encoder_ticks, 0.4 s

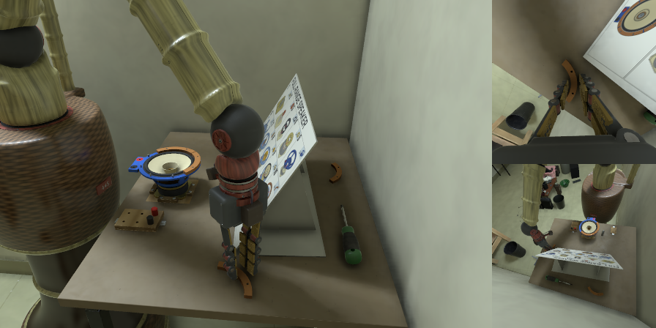R joints 18 37 31 71 0 41 17, 662 -203 32, 0 0 -100, 58 81 0, 25. Torso joints 244. Camera 828 -681 539, -26 83 -49, 95 30 -1
2252,2467,2402,2860,2051,2509,2247,25,244

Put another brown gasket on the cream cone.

2253,2474,2405,2857,2051,2500,2246,25,244
